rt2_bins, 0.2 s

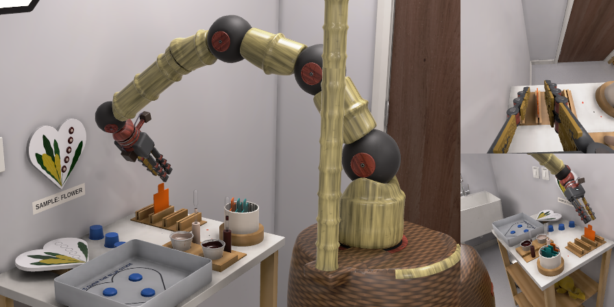R 729 113 154, 22 -66 -71, -95 -32 0, 30. Camera -980 1202 785, 75 -60 -28, -62 -79 0

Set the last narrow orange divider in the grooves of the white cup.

0 128 128 113 128 128 128 221
